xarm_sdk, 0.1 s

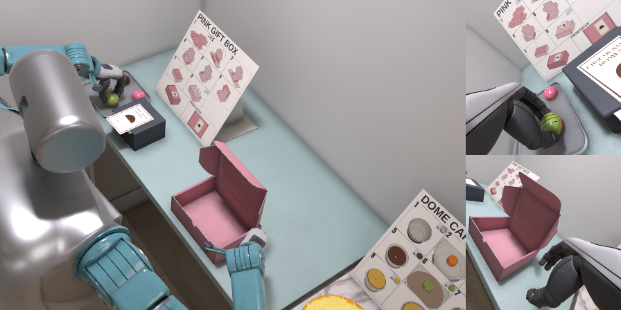R 410 -244 116, 3 22 -97, 97 24 8, 50, tips 15 14 124, 21 79 125, 4 79 125. L 525 454 42, 1 0 -100, -99 -11 -2, 32, tips 15 -20 124, 21 -67 126, 4 -67 125. Base. Camera -227 -692 1319, 51 43 -74, 73 -67 11
right.set_servo_cartesian([410.4, -243.6, 116.3, 175.2, -11.9, 104.8])
right.set_gripper_position(439)
right.move_thumb(15.4, 14.5, 123.9)
right.move_index(21.0, 78.9, 125.1)
right.move_middle(4.1, 79.3, 125.5)
left.set_servo_cartesian([525.2, 453.7, 41.8, -179.1, 0.1, -83.9])
left.set_gripper_position(285)
left.move_thumb(14.9, -19.7, 124.4)
left.move_index(21.1, -67.1, 125.8)
left.move_middle(3.8, -66.6, 125.1)
base.move(0.0, 0.0, 0.0)

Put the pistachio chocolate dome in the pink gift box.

right.set_servo_cartesian([410.3, -243.6, 116.3, 175.2, -11.9, 104.8])
right.set_gripper_position(440)
right.move_thumb(15.5, 14.2, 123.9)
right.move_index(20.9, 79.1, 125.1)
right.move_middle(4.1, 79.1, 125.6)
left.set_servo_cartesian([525.3, 453.6, 57.6, -179.2, 0.1, -83.9])
left.set_gripper_position(156)
left.move_thumb(15.2, -24.2, 123.9)
left.move_index(20.7, -62.0, 124.5)
left.move_middle(3.9, -64.9, 124.5)
base.move(0.1, 0.2, 0.0)
